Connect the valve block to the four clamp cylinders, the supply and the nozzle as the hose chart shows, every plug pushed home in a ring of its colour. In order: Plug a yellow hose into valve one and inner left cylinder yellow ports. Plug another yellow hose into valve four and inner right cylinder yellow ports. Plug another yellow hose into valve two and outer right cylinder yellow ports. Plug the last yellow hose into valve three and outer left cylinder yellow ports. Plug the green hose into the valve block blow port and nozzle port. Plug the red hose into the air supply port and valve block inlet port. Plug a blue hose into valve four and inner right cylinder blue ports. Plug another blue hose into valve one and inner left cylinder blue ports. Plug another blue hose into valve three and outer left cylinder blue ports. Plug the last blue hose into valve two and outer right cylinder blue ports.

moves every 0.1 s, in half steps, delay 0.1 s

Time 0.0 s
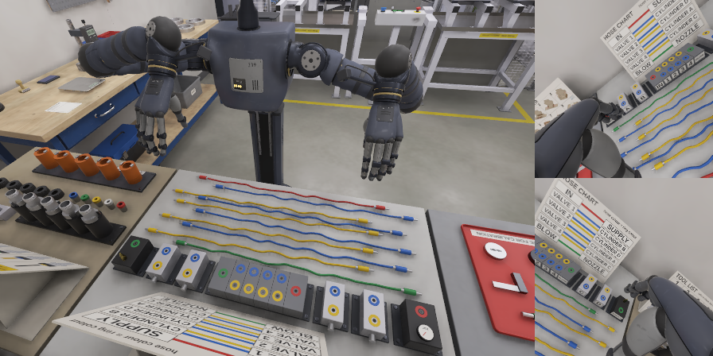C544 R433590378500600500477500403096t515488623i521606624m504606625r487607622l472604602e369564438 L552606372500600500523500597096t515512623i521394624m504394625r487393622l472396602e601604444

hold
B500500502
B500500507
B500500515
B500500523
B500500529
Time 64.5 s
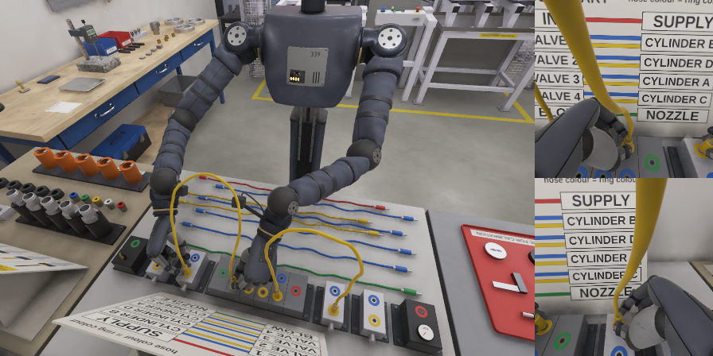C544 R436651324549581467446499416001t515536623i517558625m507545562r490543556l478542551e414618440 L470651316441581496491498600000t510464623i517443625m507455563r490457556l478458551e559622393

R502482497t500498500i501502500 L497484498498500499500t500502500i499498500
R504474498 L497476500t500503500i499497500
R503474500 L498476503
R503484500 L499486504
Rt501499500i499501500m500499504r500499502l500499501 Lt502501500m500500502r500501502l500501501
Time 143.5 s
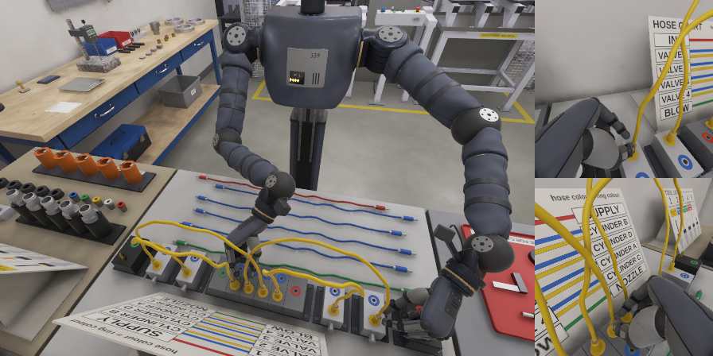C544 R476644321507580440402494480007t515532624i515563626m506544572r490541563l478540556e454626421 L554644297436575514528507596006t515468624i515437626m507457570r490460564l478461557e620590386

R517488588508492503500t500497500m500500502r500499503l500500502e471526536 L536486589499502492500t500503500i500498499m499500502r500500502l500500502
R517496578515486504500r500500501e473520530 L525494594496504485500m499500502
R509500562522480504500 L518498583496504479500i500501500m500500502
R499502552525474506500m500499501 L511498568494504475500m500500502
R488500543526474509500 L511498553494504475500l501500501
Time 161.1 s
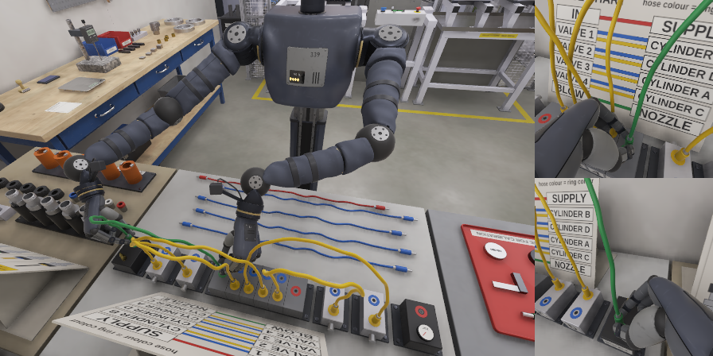C544 R393648345562578493481506402002t514534624i516557625m507545563r489543556l478542551e406607440 L462648323441579481462494592002t514466624i516443625m506455563r490457556l478458551e557600380

hold
R500502503
R500504503 L500502500
R500506503 L500506500
R502508501 L500508500
R500508500 L502508501
R500508500 L500508503
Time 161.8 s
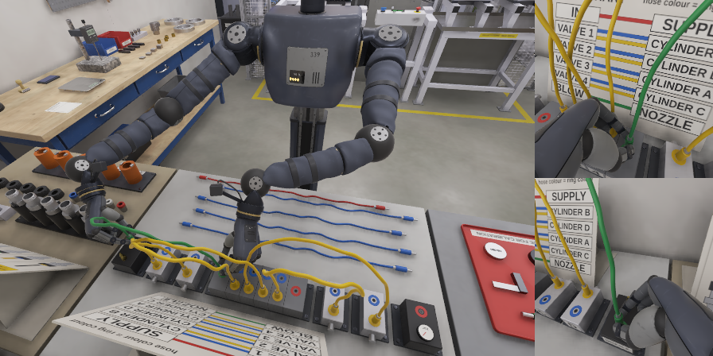C544 R393650345562578493481506402002t514534624i516557625m507545563r489543556l478542551e407608440 L462649323441579481462494592002t514466624i516443625m506455563r490457556l478458551e557600380

hold
Lt502487496i502513495
Rt501514495i503486495 Lt503484495i503515494
Rt501517494i503484493 Lt503482494i503517493
Rt501519493i503481492 L500504500t503479493i503519492
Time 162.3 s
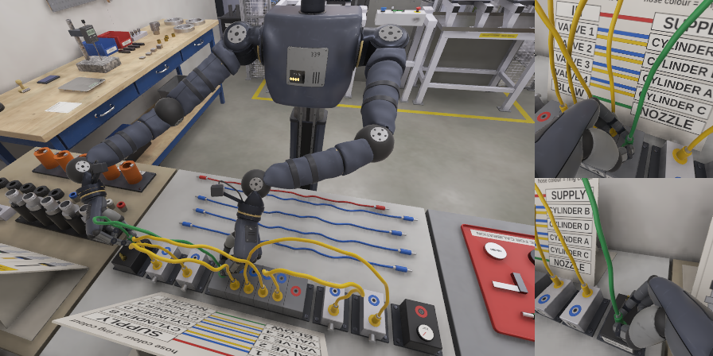C544 R393650345562578493481506402001t514535624i517557626m507545563r489543556l478542551e407608440 L462650323441579481462494592001t514465624i516443625m506455563r490457556l478458551e557601380

Rt502521492i503479491 Lt503477491i503522490
Rt503523491i504477490 Lt504475490i505524489
Rt504525490i505476489
hold
hold
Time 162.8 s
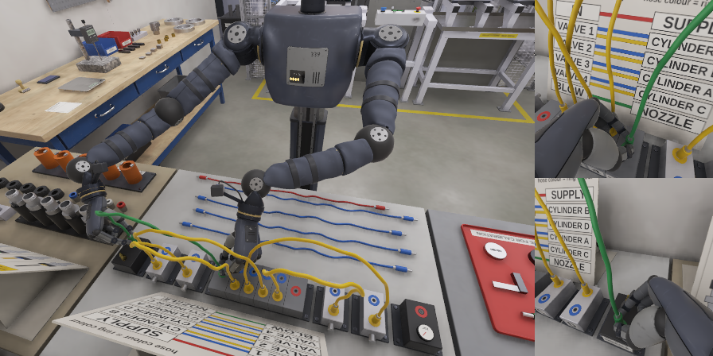C544 R393650345562578493481506402001t513535624i516557625m507545563r489543556l478542551e407608440 L462650323441579481462494592001t514465624i516444625m506455563r490457556l478458551e557601380

hold
hold
R499504502494500495500t504526489i505475488 L499504502496500499500t505474489i505525488
R496506505488500493500t504527488 L499506504491500498500t505473488i505526487
R498508503491500496500i505474487 L499508504491500498500
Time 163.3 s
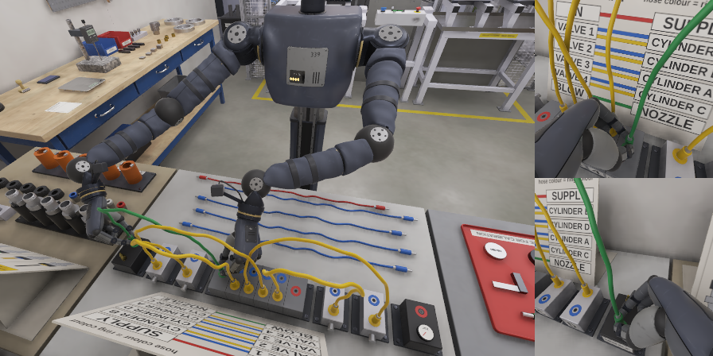C544 R393650345564576489481502402000t513535624i516557625m507545563r489543556l478542551e407609441 L462650323441578479462497593001t514465624i516443625m506455563r490457556l478458551e557601381

R499512502493500500500 L500512500494500498500
R501516498494500501500 L501518498495500496500
R500520497496500502500 L501522498495498496500
R500520497497500500500
hold
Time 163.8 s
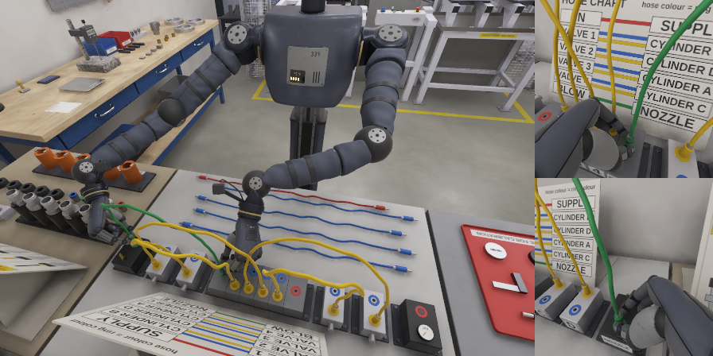C544 R393652346564575485481496402000t514535624i517557625m507545563r489543556l478542551e408611442 L462651324442578474462502592000t515464624i517443625m506455563r490457556l478458551e556603381

hold
hold
hold
hold
hold
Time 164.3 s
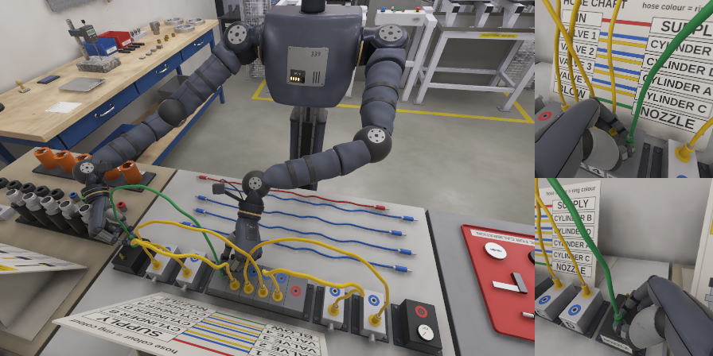C544 R393652346565575485481496402000t514535624i517557625m507545563r489543556l478542551e408611442 L462651324442577474462502592000t515464624i517443625m506455563r490457556l478458551e556603381

hold
hold
R500506497504500501500t503520492i503480491 L498506496503500500500t502480492i503520491
R501500496507500500500t501507498i501493498 L498500496504500501500t501493498i501507498
R502490497t500499500i500501500 L498490496t500501500i500499500
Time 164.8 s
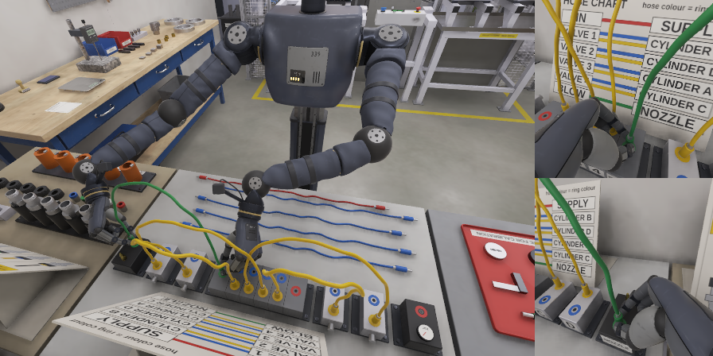C544 R393652346564575486481498402001t514535624i517557625m507545563r489543556l478542551e407610441 L462651324442578475462501592001t515465624i516443625m506455563r490457556l478458551e557603381

R504480498t500498500i499502500 L497482498t501502500i500498500
R506472499500500500500t500498500i499503500 L496474499t501502500i500497500
R507470500t501498500 L496474502t501501500e498482493
R504482501 L499484502
Ri500502500m500499504r500499502l501498502 L500496500t500501500i499498500m500502504r500502504l501502502
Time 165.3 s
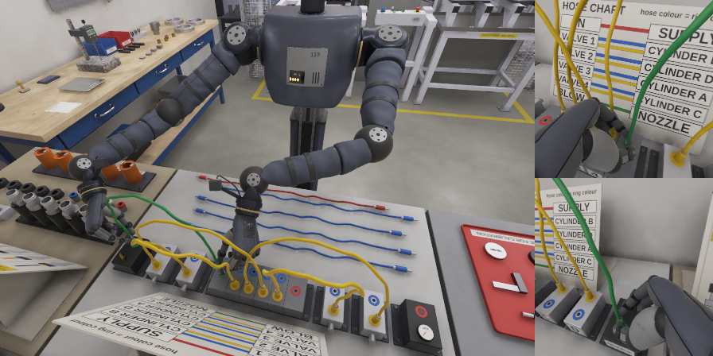C544 R394646345564575487481499402006t514532624i516561626m507545563r489543556l478542551e406610443 L461646324442578475462501592006t515468624i517439626m506455563r490457556l478458551e556600380

Rr500498506l500499503 Lm500501504r500501504l501503503
Rt501500500m500499508r500500505l501498505 Lm500501507r500502507l500502505
Ri499500500r500500502l500499504 Lm500500504r500500504
Ri499500500r500500502l500500502 Lr500500503l500500502
Rm500500502r500500502l500500502 Lm500500502r500500502l501500502
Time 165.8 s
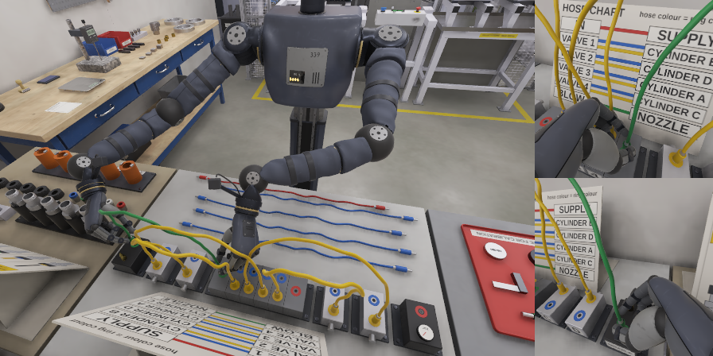C544 R394646345564575487481500402007t515531624i516562626m507543571r490542561l478540556e406610443 L461646323442578476462500592007t515469624i516438626m506456569r490459563l478461556e556600380

Rt500503501i500495500m499500503r500499504l501499503 Lt500497500i500505500m500500505r500501503l501500503
R501500498t500504501i501494500 L498500499t500496500
Rt500505500i501494500 L500500497t500496500i500506500
R503500500t500506500i501494500r500500501 Lt500496500i501506500
Rt500506500i501494500 Lt500496500i501506500
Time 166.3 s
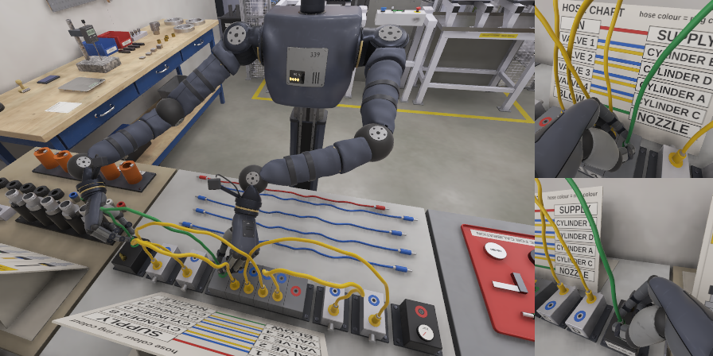C544 R394646345564575487481500402000t515536625i516556626m506543574r490540565l479539559e406610443 L461646323442578476462500592000t515465624i516443626m507456574r490460566l479461559e556600380

R498500499t500504500 Lt500496500i501506499
R496504499t500509497i501489497m500500499 L503502500t500496499i501507498
R496510499497500500500t501516494i502484494m501500497r500500497l501500497 L504510501497500498500t501489497i502513496m500500497r500500498l500500498
R496516499494500501500t501520493i503481493 L504516501495500496500t501489496i502513495r500500497
R497516500t502522492i504480492m500500497r500500497 L502514501497500498500t501488496i502514495m500500497l501500497
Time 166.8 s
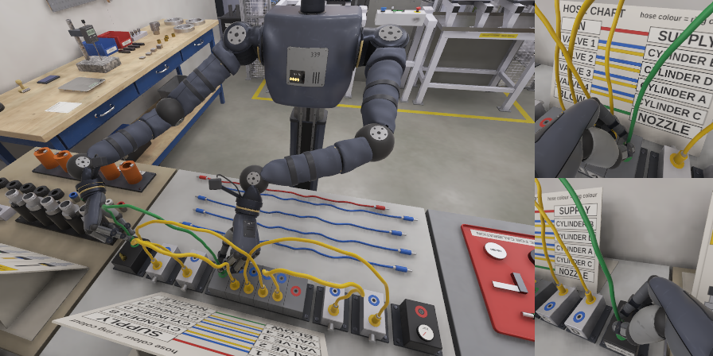C544 R393646345564575486481498402000t515536625i516553626m506543572r490540564l479539558e406610442 L462646323443578474462502592000t516464625i517447626m507456573r490460565l479461558e556600380

Rt502523492i504478491m500500497r500500497l501501497 Lt501485495i503516494m500500497r500500497
Rt502526490i505476489m500500497 L500514497t501483494i503518493m500500497r500500497l501499497
Ri505475489m500500497r500500497l500500498 Lt501481493i502520492m500500497r500500497
Rm500500497r500501497l500500498 Lt500479492i500521490m500500497r500500497l500500498
Rt502526490m500500497l500500498 Lt500476491i501523489m500500497r500500497l500500498
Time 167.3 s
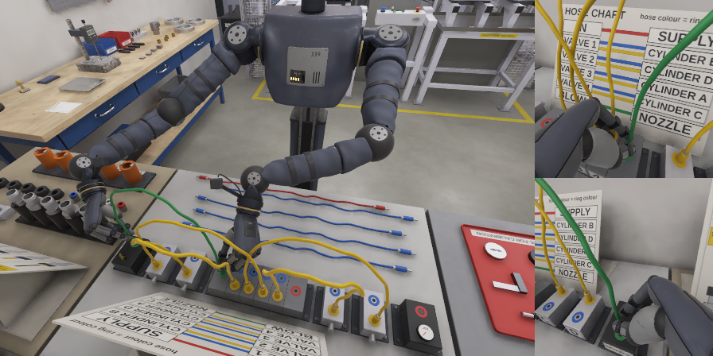C544 R393646345564575485481496402000t516536625i516553626m506543567r490541559l479539554e407610442 L462647323443577473462504592000t516464625i518449626m507456567r491460560l479460554e557600380

Rm500500497r500501497l500501498 Lm500500497
Rm500501498 Lm500500497r499499498l500499498
R501516498499500502500m500501498r500501498l500501499 L500516497500500497500m500499498
R501524498493500502500l500501499 L500524497495500496500m500499498r500499499l500499499
R500534500490498503500m500501499r500501499 L500534497492500494500
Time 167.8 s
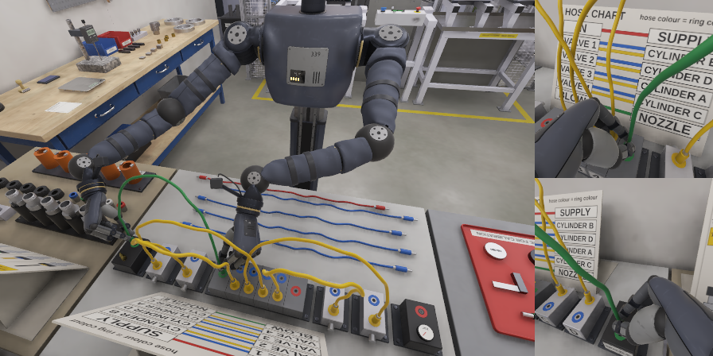C544 R393647345564575482481493402000t516536625i516553626m506544563r490542556l478541551e407611443 L462647323443577471462506592000t516464625i518448626m507455563r490459557l479459551e556601380

R500542500489498502500 L500542497489500492500r500498499l500499499
R500548500490500503500 L500546497490498493500
R501546498 L498546496
R501538498 L498544493
R501538496 L497536490504500495500
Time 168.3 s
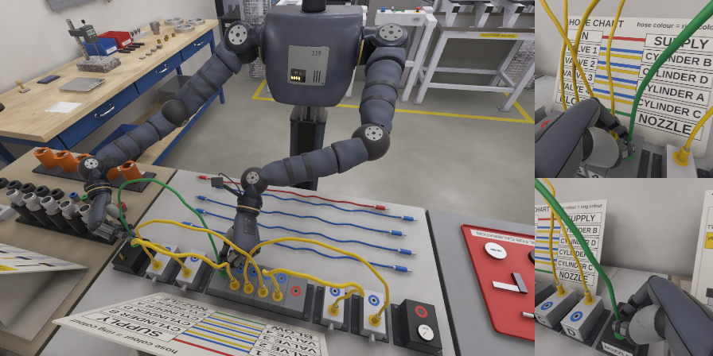C544 R393648345563574476481484403000t516536625i516553626m506545563r490542556l478541551e408614445 L461649324445576465462514591000t517463624i518447626m507455562r490457556l478458551e554603382

R500538493 L500536490
R499538492 L503536490
R496538492 L506536489
R494538495 L506536492
R495534496 L505534494
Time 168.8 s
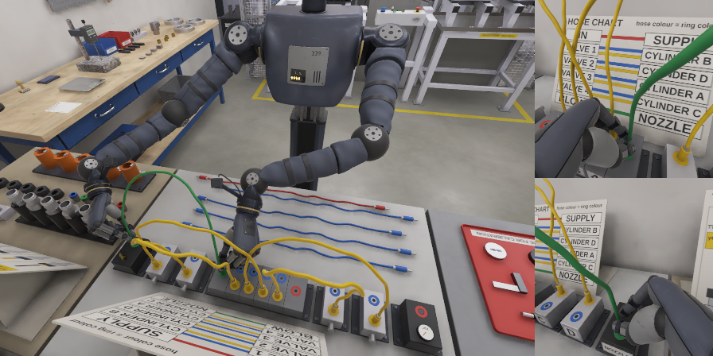C544 R393648345563574476481484403000t516536625i516553626m506545563r490542556l478541551e408614444 L462649324444576466463514592000t517463624i518447626m507455562r490457556l478458551e555603382

R496526495510500500500 L502524491510498497500
R499518494516500499500 L500516490513498500500
R499516494513500500500 L500514490512498501500
R499514494508500499500 L502512491
L502512494504500498500
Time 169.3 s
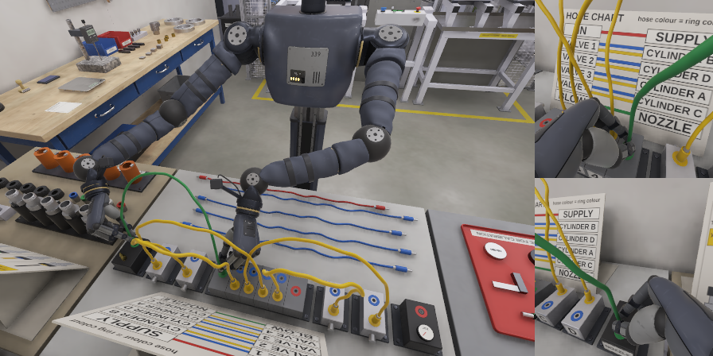C544 R393648345564575481481492402000t516536625i516553626m506545563r490542556l478541551e407612444 L462648323443577470462508592000t516463624i518448626m507455562r490457556l478458551e556602381

R500514497
R500514497502500501500l500501500
hold
hold
hold
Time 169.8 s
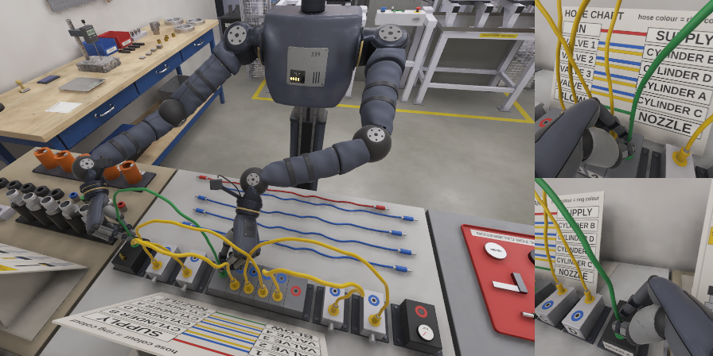C544 R393648345564575482481493402000t516536625i516553626m506545563r490543556l478542551e407612444 L462648323444577471462507592000t516463624i517448626m507455562r490457556l478458551e556602381

hold
hold
R500506497t501525490i504477489 L501506496t501479492i503522490l500500501e502492497
R497498498t501516494i503487494m500499503r500499502l500499501 L505498496t500487495i501512494m500501504r500501502l501501503
R482486501t500501498i500502499m500498507r500498507l501499504 L518488503t499500499i499497499m500500507r500501504
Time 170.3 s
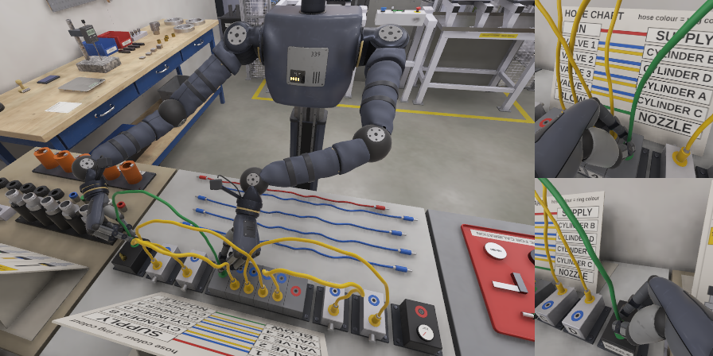C544 R393648345564575483481493402000t517537625i518554626m506545563r490542556l478542551e407612444 L462648323444578471462507592000t516463624i517447626m507456563r490458557l478459552e556601380

R468474509t498492499i498512500m500499507r500498506l501497508 L535476516t499508500i498487500m500501510r500501506l500501505
R472468541t498491499i497511499m500500506 L547470547t499509500i499489499r500501504l500501504
R492474574m500500502r500500502e468512586 L545476581i499491500e556502492
R508488583t500497501m500500502r500500502l500500502e471518603 L533488589t500502500i500498500m500500502r500500502l500500502e540506497
R511498576m500500502r500500502 L517498580r500500502l500500502e523512502
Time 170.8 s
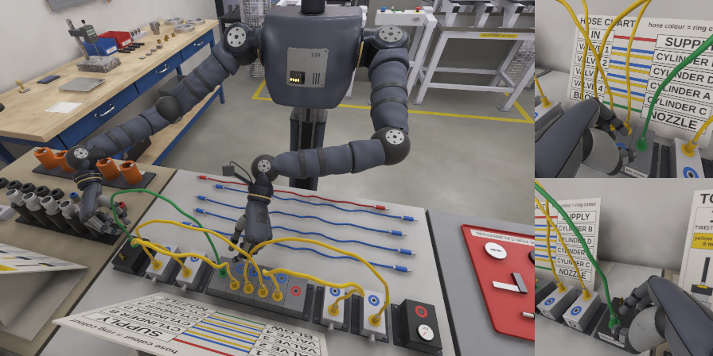C544 R389642358563576482481493402011t515528624i515565625m506543572r490540563l478539559e401612458 L472642338444577471462507592011t515472624i515435625m507457574r490459563l478460557e569601378

R514504558t500501500i500500501m500500502r500500502 L512506561r500500502e512512504
R513502540m500500502r500500502 L511504543r500500502
R509500522i500499500 L508502523l501500501
Lr500501501
Ll500501501
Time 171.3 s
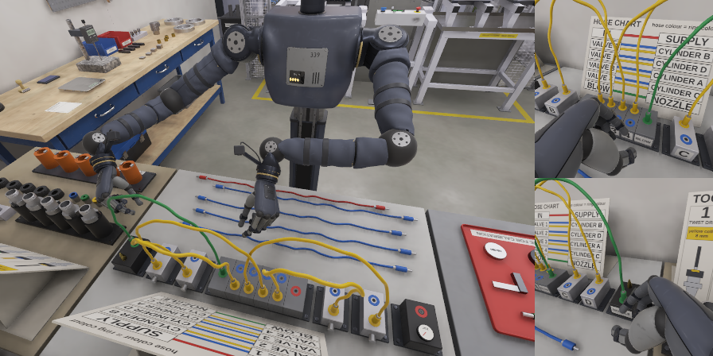C544 R392642367564575482481493402010t515529624i515565626m507543574r490540566l478539560e399613470 L474643348444578471462507592010t515471624i515435625m507457574r490459565l479460559e571603379

L500500500
hold
hold
Le502534517
L499500502e504568535
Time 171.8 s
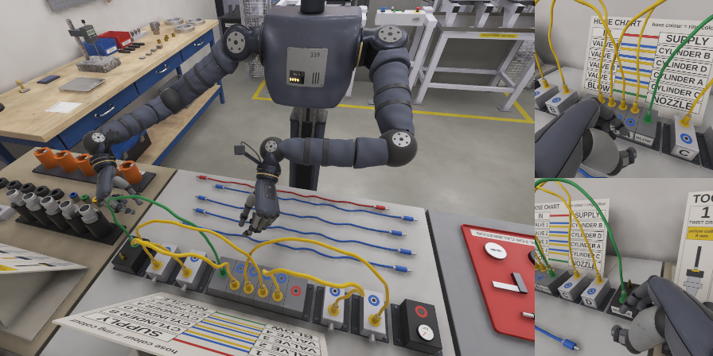C544 R391642367564575483481493402010t515529624i515565625m507543574r490540566l478539560e399613470 L474643348444578471462507592010t515471624i515435625m507457574r490460566l478461560e571606380

Le500578547
Le496576552
Le491572556
Le485570561
Le479564564
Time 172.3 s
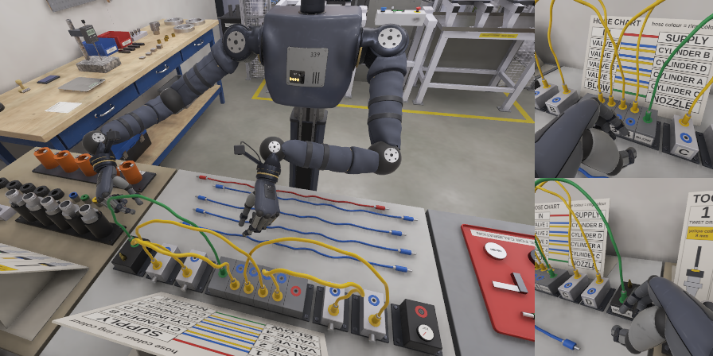C544 R391642367564575483481493402010t515529624i515565625m507543574r490540566l478539560e399613470 L474643348444578472462506592010t515471624i515435625m507457574r490460566l478461560e569626394

Le473558570
L500500500e468552573
Le463548577
Le458540576
L500502500e471524553
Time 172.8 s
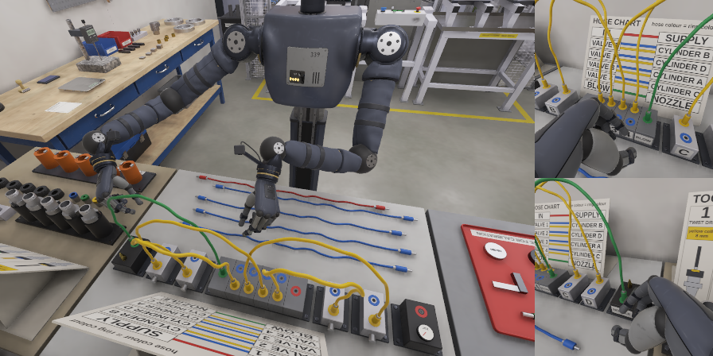C544 R391642367564575483481493402010t515529624i515565625m507543574r490540566l478539560e399613470 L474643348444578472462506592010t515471624i515435625m507457574r490460566l478461560e560639414

hold
L501500498
hold
hold
R503500500501500508500 L510498497502502494500
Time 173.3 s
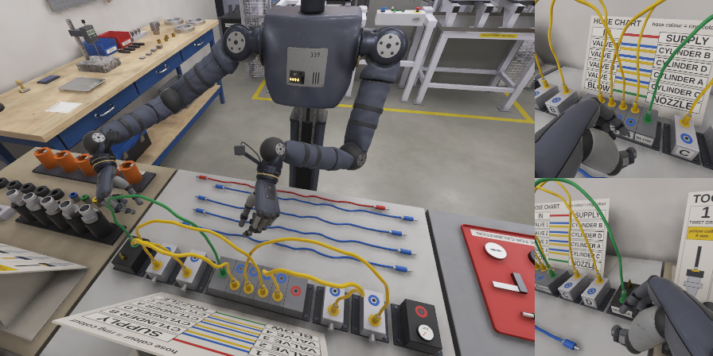C544 R391642367564575483481493402010t515529624i515565625m507543574r490540566l478539560e399613470 L474643348444578471462507592010t515471624i515435625m507457574r490460566l478461560e558640416

R507498500504502515500 L522498494505506486500e518488469
R514496498505502524500 L540496487510508477500e531478451
R518496496506504532500 L553496482511510471500e531476451
R521496496507504535500 L558496483511512468500
R520498497507504535500 L559498484511512466500
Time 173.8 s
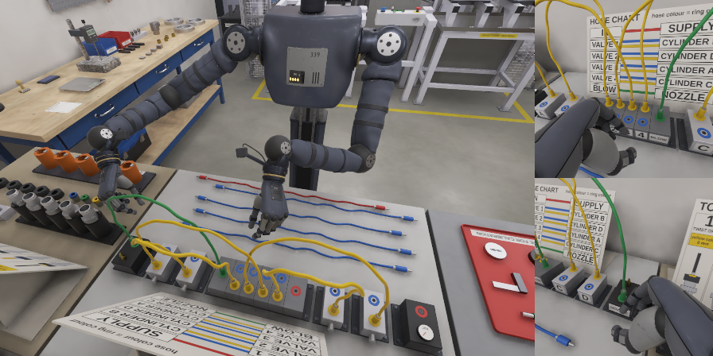C544 R394642367546587485480494402010t515529624i515565625m507543574r490540566l478539560e396609474 L484643345458589480469507595010t515471624i515435625m507457574r490460566l478461560e565636406

R520496497507502535500 L558496483511512466500
R520496500508502533500 L556498485509512467500
R522498504508504533500 L560500490508512466500
R523498510507504535500 L562498497506512465500e533480472
R525498516508502536500 L562498507505512466500
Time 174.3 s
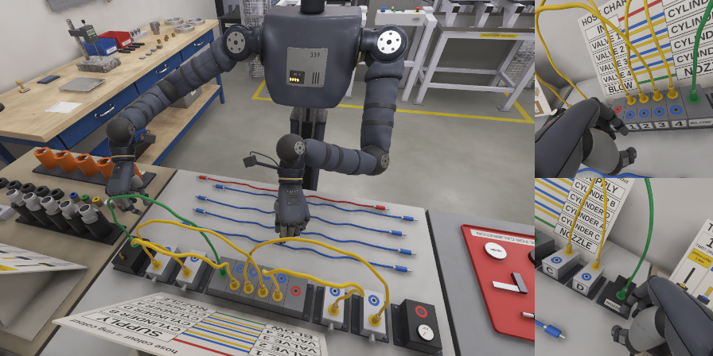C544 R398642367512599491479494402010t515529624i515565625m507543574r490540566l478539560e394605475 L503643342490599492484507599010t515471624i515435625m507457574r490460566l478461560e572630398

R526500525509502534500 L563498512505512466500
R529500531508504533500 L564502518505512466500
R530502537507504535500 L566502525503512465500
R530504540508504536500 L567504530503512465500e539500501
R531506545509502534500 L567506535502512467500
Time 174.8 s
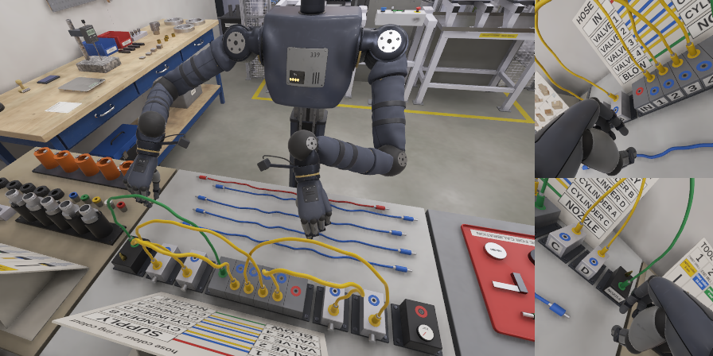C544 R404642375482598497478493403010t515529624i515565625m507543574r490540566l478539560e394605477 L520643347518598494496506600010t515471624i515435625m507457574r490460566l478461560e583628396

R531510545509502532500 L563508537501512468500e524528535
R528510543509504529500 L561510535500510470500e495562576
R530514547509504529500 L563514539498510469500e494566588
R531518553509502532500 L568518543498510466500e517548578
R533518557509502534500 L571518545496512465500e535536571
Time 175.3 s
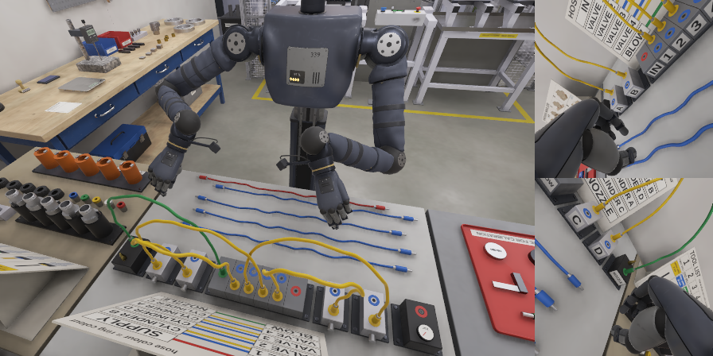C544 R412646390452588506477494403010t515529624i515565625m507543574r490540566l478539560e396609478 L540646358548587490510506599010t515471624i515435625m507457574r490460566l478461560e587640413

R534518555509504534500 L574520548496512465500e541532575
R535522556509504534500 L576522549495510466500e547528585
R534524558509502534500 L576524549493512465500e551522595
R533524559509502529500 L579524549494510471500e556514606
R533524562506502519500 L586522549496506479500e558506616
